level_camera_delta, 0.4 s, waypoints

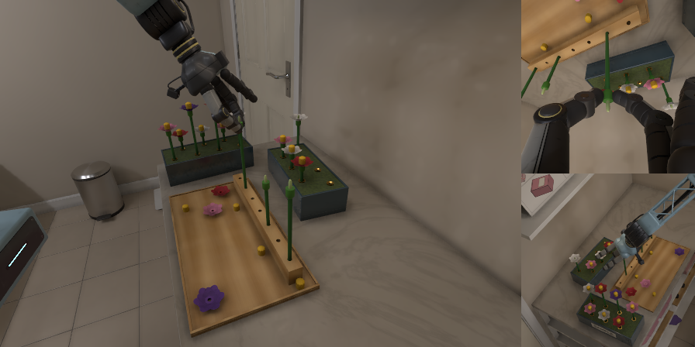R -70 237 651, 50 87 -4, 14 -3 99, 10, tips 0 -18 175, 30 113 167, 0 15 177, -30 118 163. Camera 479, -3 51 86, 100 5 0

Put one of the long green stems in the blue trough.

R531431504499498498490t500513495i500496503m500481492r500486509
